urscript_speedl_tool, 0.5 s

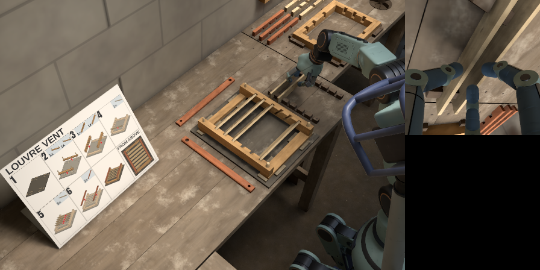R 350 1209 1227, -28 93 26, -68 -38 63, 28, tips 0 -22 146, 19 11 147, -19 11 147. Base. Camera 1260, 0 78 62, 100 0 0

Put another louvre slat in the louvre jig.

speedl(in_tool([0.000, -0.014, 0.031, 0.00, 0.00, 0.00]), a=5)
rq_move(204)
set_thumb([0.000, 0.000, 0.000])
set_index([0.000, 0.000, 0.000])
set_middle([0.000, 0.000, 0.000])
set_base([0.000, 0.000, 0.000])
